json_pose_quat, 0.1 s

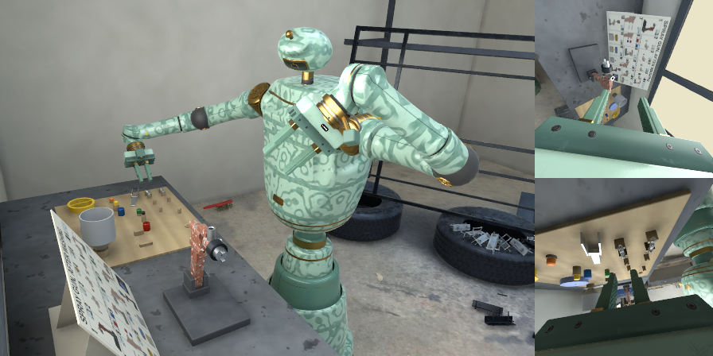R 456 -458 81, 2 76 -64, -100 2 -1, 24. L 439 402 435, 62 -35 -71, 70 -18 70, 52. Base. Camera 887 1039 708, -51 -77 -37, -84 54 4
{"right": {"position": [0.456, -0.458, 0.081], "rotation": [0.305, -0.637, 0.645, 0.292], "gripper": 0.024}, "left": {"position": [0.439, 0.402, 0.435], "rotation": [0.348, 0.751, 0.538, 0.161], "gripper": 0.052}, "base": [0.000, 0.000, 0.000]}

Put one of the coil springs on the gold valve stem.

{"right": {"position": [0.456, -0.457, 0.081], "rotation": [0.305, -0.637, 0.644, 0.293]}}
